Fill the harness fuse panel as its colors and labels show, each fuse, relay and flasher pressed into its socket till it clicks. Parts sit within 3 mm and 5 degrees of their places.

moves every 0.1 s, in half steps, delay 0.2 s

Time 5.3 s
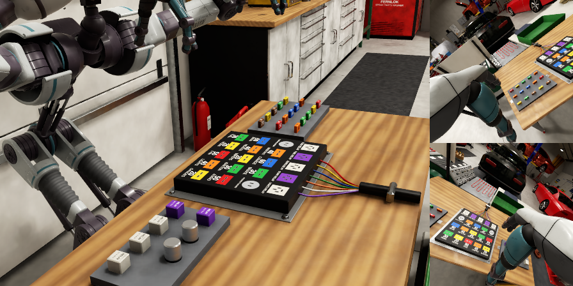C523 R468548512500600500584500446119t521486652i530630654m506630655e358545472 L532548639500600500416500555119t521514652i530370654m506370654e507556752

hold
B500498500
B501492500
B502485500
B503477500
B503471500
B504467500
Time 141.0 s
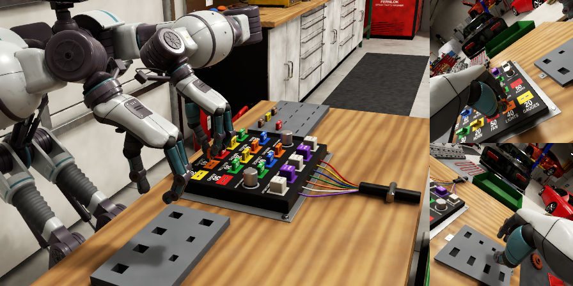C523 R469595431500600500589500455037t522530653i533587655m509586654e334568441 L491609505504600497411505546004t521453653i533429655m510430654e518559622

L500514500
L500514500
L500512500
L500510500
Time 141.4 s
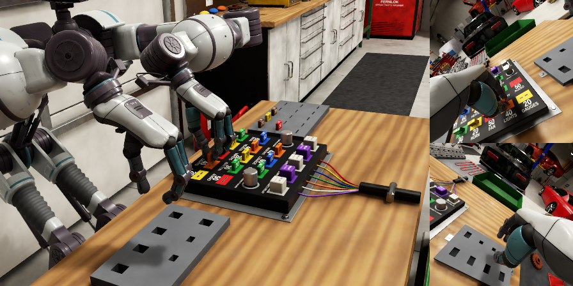C523 R469595431500600500589500455037t522530653i533587655m509586654e334568441 L491612505505600497411505545004t521453653i533429655m510429655e518561622

hold
Lt501485495i499507497m499508496
hold
hold
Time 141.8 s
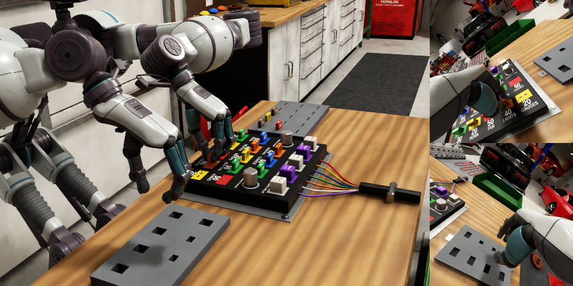C523 R469595431500600500589500455037t522530653i533587655m509586654e334568441 L491613505505600497411505545004t521453653i533429654m510429655e518562622

L500510500t503475490i498512496m498513494
L500518500t505464483i497518493m498518491
L500526500t505463482i497518492m498519490
L500532500i497519492e500512497
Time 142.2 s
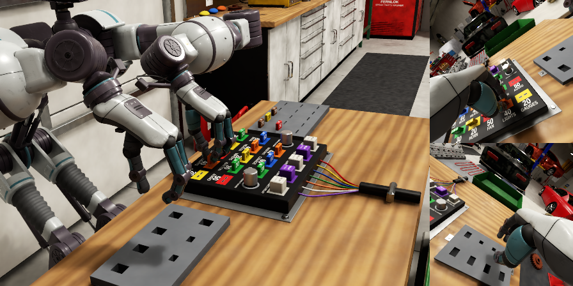C523 R469595431500600500589500455037t522530653i533587655m509586654e334568441 L491613505505600497411505545003t521453653i533430654m509429654e518562622

L502534499m497520490e500510497
L502530499t506462482i497518493m497519491
L502518499
L503504498
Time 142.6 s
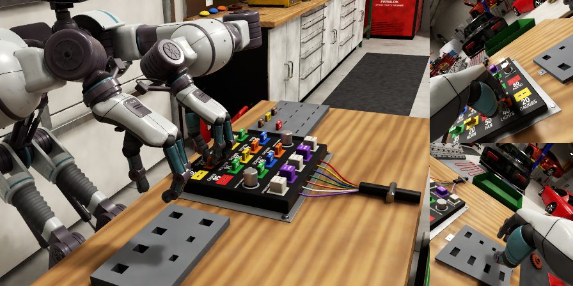C523 R469594432500600500589500455037t522530653i533587655m509586654e334569441 L490615505505600496411506545002t521452652i534430654m505430654e518563622

L503502498
hold
hold
hold
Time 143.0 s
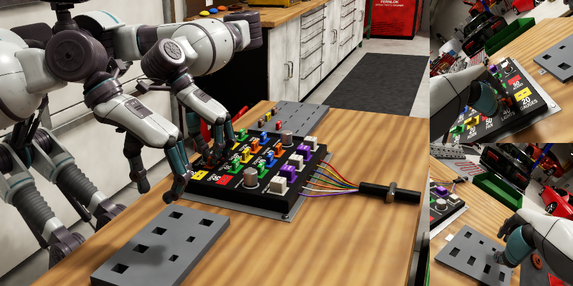C523 R469595431500600500590500455037t522530653i533587655m509586654e334569441 L491615505504600497411505545001t522452652i535429655m503431654e518563622

hold
L502500496t502481493i497510497m503510495
Lt500499500i500501500m500501500
L500498497t500501500i500499500m499500500
L500494497m499499500
L504480502t500499499i500499499
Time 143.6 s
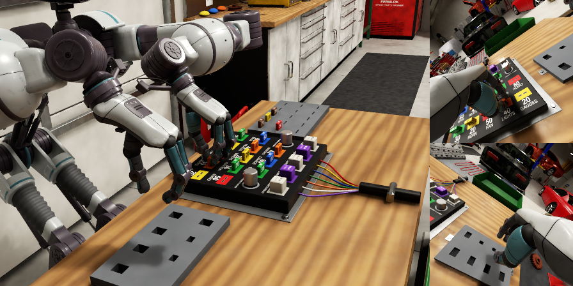C523 R469595432500600500589500455037t522530653i533587655m509586654e334569441 L491615505504600497411505545004t522454653i535429655m503430655e518563622

L510464510t500500499i500499499m500499499e500474517
L529462539t500503499i500496500m500496499
L549470566m500497500
L564488587t500504500i499497500m502497500e517500610
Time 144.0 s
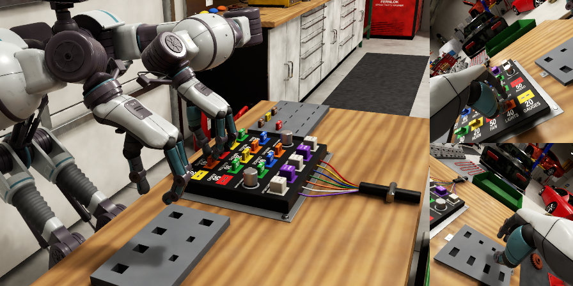C523 R469595431500600500589500455037t522530653i533587655m509586654e334568441 L492610506505600497411505545006t522455652i535427654m503429655e518560623

L571492592t500502501i499499500m503498500
L570498595i499500500m504498500
L569498593500502500500t500501501m503499500e500512617
L569500593m503500500e495512621
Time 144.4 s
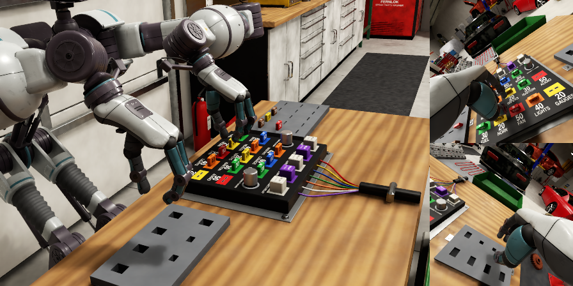C523 R470595431500600500590500455037t522530653i533587655m509586654e334568441 L505607523505600497411506545014t522459653i535424654m505425654e521559643

L572500594i499500500m502500500e488512616
L570502595e483512615
L571500592e478508611
L569500593e473510605
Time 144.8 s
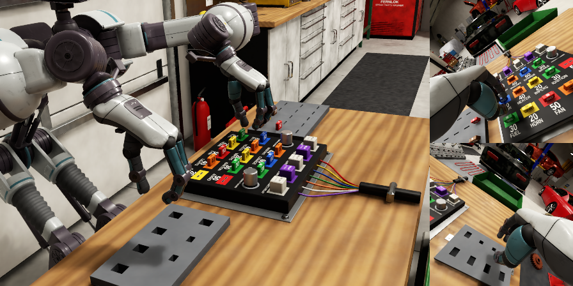C523 R469595431500600500589500455037t522530653i533587655m509586654e334569441 L519607542505600497411506546015t522460653i534424655m508424654e520562667

L568504592e471518601
L563510582e469514590
L554520570
L535524547
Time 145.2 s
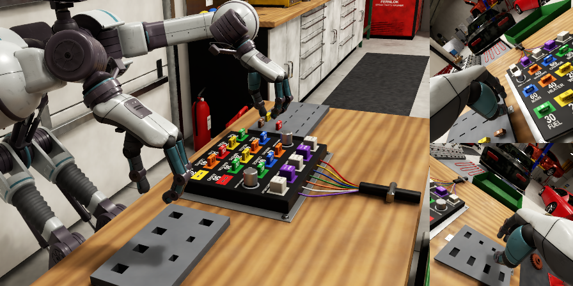C523 R469595431500600500590500455037t522530653i533587655m509586654e334568441 L533607561505600497411506546015t522460653i533424655m509424654e515565689

L517526523
L504520505
L500514500
L500506500500500500500
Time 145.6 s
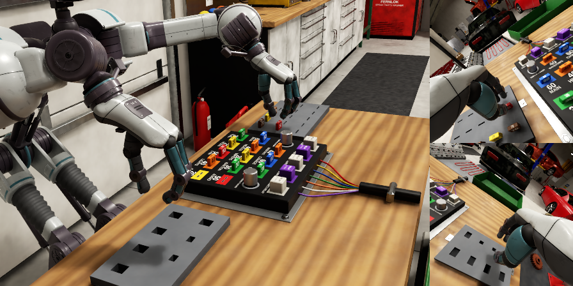C523 R469595431500600500589500455037t522530653i533587655m509586654e334568441 L540612569505600497411506546015t522460653i533424655m509424654e511568700

hold
hold
hold
hold
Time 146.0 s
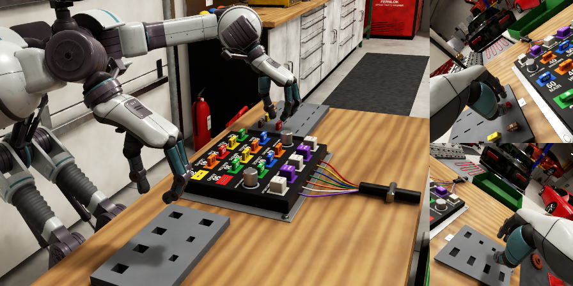C523 R469595431500600500589500455037t522530653i533587655m509586654e334568441 L540613569505600497411506546015t522460653i533424655m509424654e511568700

Re503510498 L500512500e502516499
L502524499e503520500
L502530499e502514499
L502518499t500498500i500501500m500502500e500506500
L498514501t500494500i500505500m500505500e500506500
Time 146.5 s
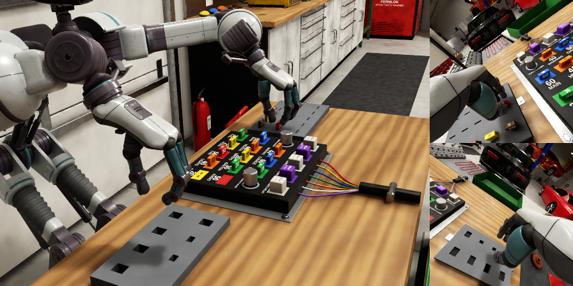C523 R469595431500600500589500455037t522530653i533587655m509586654e335569441 L540616569505600497411505546015t522460653i533424655m509424654e511571700

Le500508500
L502500499t500495500i500505500m500505500
L500498500t499500500i500505500m500505500
L500486500t500494498i500502499m500502499
